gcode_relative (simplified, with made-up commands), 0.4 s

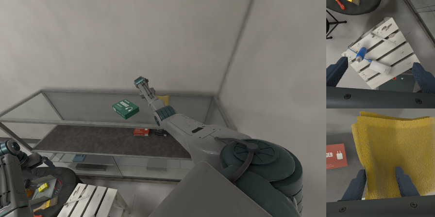R 774 -527 1063, -3 -43 -90, -69 -64 33, 50. L 724 240 990, 0 0 -100, 0 -100 0, 110. Camera 121 -58 1617, 58 -52 -62, -67 -75 0

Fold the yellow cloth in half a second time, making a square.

T1 G91 G1 X0.0 Y-0.3 Z-0.3 A0.2 B-0.1 C0.0 S49.8
